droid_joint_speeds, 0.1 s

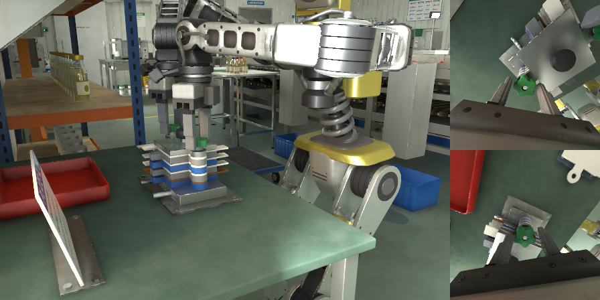R joints 121 18 -125 97 -61 65 118, 441 -70 136, 1 0 -100, -82 -57 -1, 52. L joints 91 28 -85 96 91 -95 -167, 446 86 135, 0 0 -100, -82 -57 0, 52. Torso joints 381. Base. Camera 779 773 328, -48 -83 -27, -86 50 -1

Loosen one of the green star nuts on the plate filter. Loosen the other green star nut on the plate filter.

[0.02, 0.02, -0.01, 0.05, -0.01, -0.02, 0.05, 0.74, 0.00, 0.00, 0.00, 0.02, 0.00, -0.01, 0.05, 0.74, 0.000, 0.000, 0.000, 0.00]
